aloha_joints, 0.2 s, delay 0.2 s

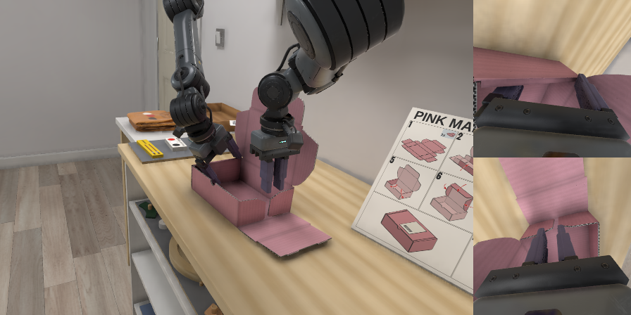R joints 25 31 -67 95 -64 -54 38, 314 -114 92, 6 3 -100, -100 0 -6, 21. L joints 46 20 -127 92 -6 -76 57, 307 104 52, 57 13 -81, 76 27 59, 86. Torso joints 638. Base. Camera -93 -693 402, 45 83 -34, 89 -46 6
[0.806, 0.341, -2.225, 1.610, -0.106, -1.333, 0.996, 0.92, 0.432, 0.536, -1.177, 1.656, -1.126, -0.938, 0.657, 0.22, 0.638, 0.000, 0.000, 0.000]

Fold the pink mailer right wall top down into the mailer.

[0.778, 0.361, -2.184, 1.593, -0.137, -1.277, 0.982, 0.89, 0.354, 0.526, -0.997, 1.646, -1.331, -0.963, 1.163, 0.00, 0.637, 0.000, 0.000, 0.000]
